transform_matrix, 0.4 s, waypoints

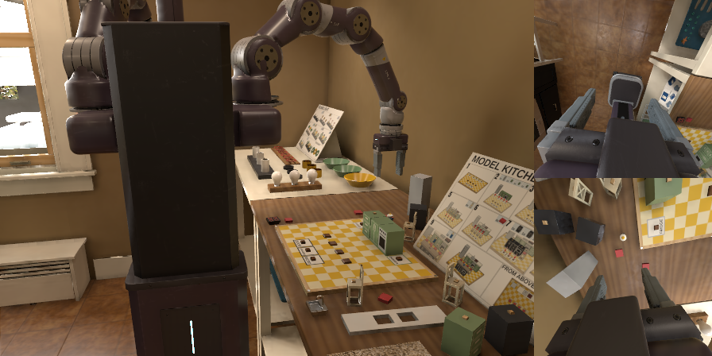R 199 -629 163, 0 0 -100, -1 100 0, 64. L 452 98 256, 0 0 -100, 0 -100 0, 94. Base. Camera -904 -56 493, 95 -15 -28, -16 -99 -2
right matrix: -1.000 -0.005 -0.002 0.199 -0.005 1.000 -0.003 -0.629 0.002 -0.003 -1.000 0.163; gripper: 0.064
left matrix: 1.000 0.000 -0.002 0.452 0.000 -1.000 0.002 0.098 -0.002 -0.002 -1.000 0.256; gripper: 0.094
base: 0.000 0.000 0.000

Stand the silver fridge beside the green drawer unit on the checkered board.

right matrix: -0.917 -0.397 -0.031 0.199 -0.397 0.918 -0.010 -0.653 0.032 0.003 -0.999 0.165
left matrix: 1.000 0.000 -0.001 0.452 0.000 -1.000 0.001 0.098 -0.001 -0.001 -1.000 0.256
